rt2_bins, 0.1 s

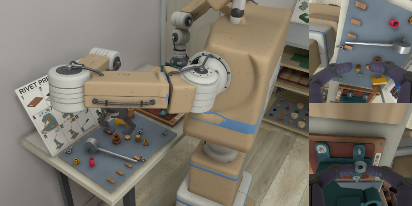R 300 -264 108, -7 21 -97, -99 11 10, 16, tips 0 -17 130, 0 16 130. L 322 200 166, 3 -17 -98, 98 18 0, 25, tips 0 21 130, 0 -21 131. Base. Camera -170 881 853, 38 -74 -56, -89 -46 0

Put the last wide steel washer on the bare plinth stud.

0 127 130 118 124 124 126 252 128 128 128 128 128 128 128 128 128 128 128 128 205 128 128 128 128 128 128 128 128 128
